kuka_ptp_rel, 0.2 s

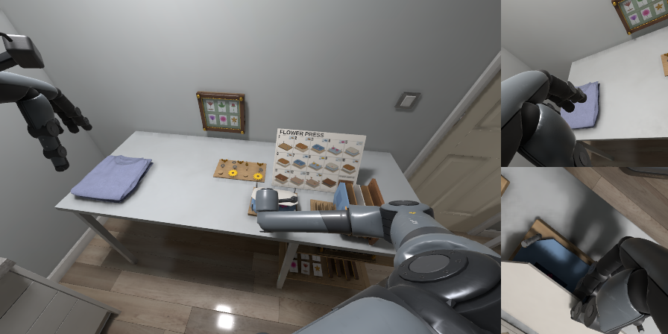R joints 26 54 -64 102 22 -71 -84, 542 -306 96, 74 -50 -45, -40 21 -89, 0, tips 17 39 124, 24 56 125, 6 55 124, -14 43 57. L joints 67 74 -29 132 78 -101 67, 497 162 577, 0 0 -100, -100 0 0, 96, tips 17 13 122, 29 -106 123, 6 -107 125, -18 -107 121. Torso joints 814. Base. Head -22 43. Camera 127 -31 773, 67 -27 -69, -37 -93 0

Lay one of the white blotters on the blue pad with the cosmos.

R: GRIP(2.4)
R: SET_thumb({thumb_x 0.3, thumb_y -2.1, thumb_z 0.5})
R: SET_index({index_x 0.0, index_y 1.3, index_z 0.2})
R: SET_middle({middle_x 0.0, middle_y 1.2, middle_z 0.2})
